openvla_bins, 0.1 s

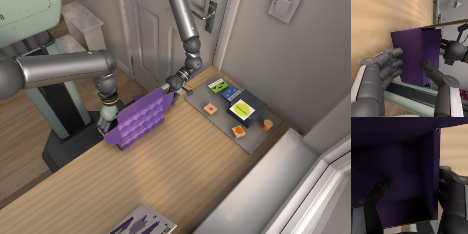R -230 51 916, 0 73 68, -75 46 -48, 74, tips 0 -46 145, 23 46 147, 0 46 147, -23 46 147. L -72 -57 979, -64 76 -8, -38 -41 -83, 36, tips 0 33 146, 23 -21 147, 0 -21 147, -23 -22 147. Base. Camera 1608, 5 -56 -83

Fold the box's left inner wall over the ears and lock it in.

129 121 120 130 129 126 172 128 127 128 128 128 128 128 128 128 128 128 128 128 128 128 128 128 128 43 128 126 128 128 128 128 128 128 128 128 128 128 128 128 128
